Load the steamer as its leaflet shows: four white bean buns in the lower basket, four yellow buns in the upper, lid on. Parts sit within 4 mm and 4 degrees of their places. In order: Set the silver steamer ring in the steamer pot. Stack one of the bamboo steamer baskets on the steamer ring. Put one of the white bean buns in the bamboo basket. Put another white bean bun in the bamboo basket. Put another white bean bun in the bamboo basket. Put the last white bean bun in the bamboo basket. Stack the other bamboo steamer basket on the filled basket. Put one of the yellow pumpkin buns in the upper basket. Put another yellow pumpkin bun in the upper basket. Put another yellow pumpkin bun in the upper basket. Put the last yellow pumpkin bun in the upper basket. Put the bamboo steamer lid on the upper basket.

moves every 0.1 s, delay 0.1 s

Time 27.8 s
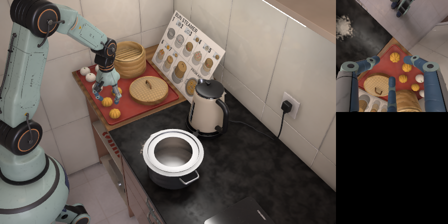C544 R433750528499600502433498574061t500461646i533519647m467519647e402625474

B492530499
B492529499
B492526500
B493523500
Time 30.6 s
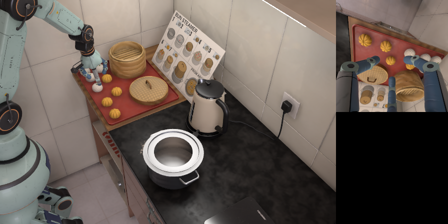C544 R417750561510598515470489595061t500461646i533519647m467519647e380627497

R504501513508516500500
R505501514508516500500
R505501513509516501500
R504501512509515501500
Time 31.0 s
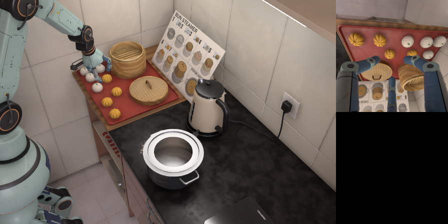C544 R419751567516596523495477597061t500461646i533519647m467519647e381628499

R504500512509515502500
R504500513510515503500
R504501513510515503500
R504501512509515504500
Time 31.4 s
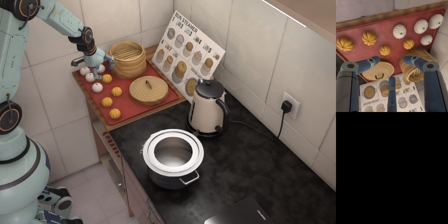C544 R421751573519593532518464592061t500461646i533519647m467519647e381628500

R504501512509515504500
R504501512510515505500
R504501512510514505500
R505501512510514505500
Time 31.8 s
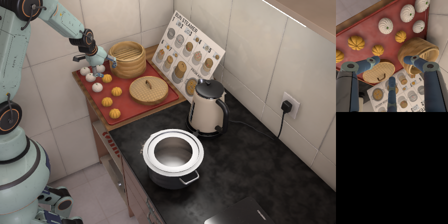C544 R423751578522589540541454579061t500461646i533519647m467519647e383630502

R504501513510514506500
R504501513510514506500
R505501512510513506500
R505501512510513506500
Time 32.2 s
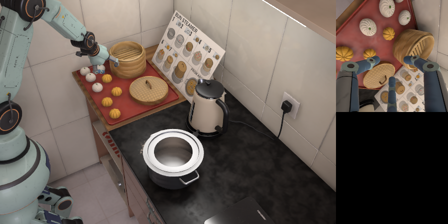C544 R425751584524584548560448561061t500461646i533519647m467519647e384632504

R504501513511513507500
R504501514511512508500
R505502514511512508500
R505503515511512508500
